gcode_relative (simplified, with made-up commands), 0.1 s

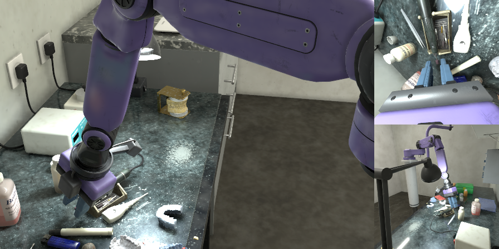R 591 119 38, 43 5 -90, -90 -9 -44, 22. Camera 7 426 583, 59 -62 -51, -72 -69 0

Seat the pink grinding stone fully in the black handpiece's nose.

G91 G1 X-8.4 Y0.5 Z11.3 A0.0 B0.0 C0.0 S25.5
